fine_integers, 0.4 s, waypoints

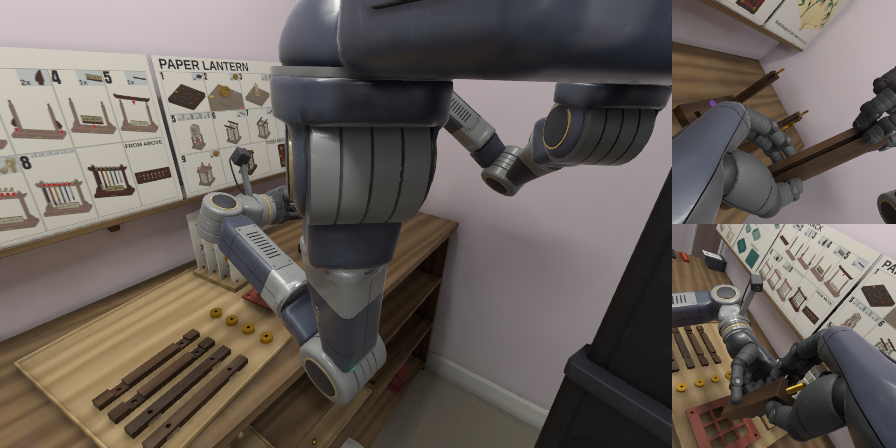R 456 -28 340, -7 38 -92, 36 87 34, 17, tips 15 31 124, 23 63 125, 6 63 125, -10 40 63, -21 39 56. L 454 15 254, -31 -95 -4, -94 30 18, 17, tips 15 -30 124, 24 -62 125, 6 -62 125, -10 -42 56, -22 -42 51. Base. Camera -128 366 498, 76 -50 -41, -54 -84 3
45602,-2810,33952,-5291,-29013,-5626,1714,1529,3067,12389,2304,6283,12533,581,6279,12520,-968,4014,6251,-2076,3946,5599,45431,1539,25436,11046,-12592,8235,1694,1511,-3006,12397,2355,-6234,12521,626,-6165,12511,-1038,-4242,5596,-2198,-4194,5091,0,0,0

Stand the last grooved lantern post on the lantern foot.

45602,-2817,33938,-5296,-29012,-5616,238,1719,4598,11947,2208,5381,12229,545,5365,12200,-957,4099,5718,-2100,4030,5226,45514,1595,25476,11043,-12592,8240,2064,1504,-2754,12407,2352,-6456,12512,644,-6389,12528,-1059,-4263,5577,-2155,-4194,5080,4,-8,-5
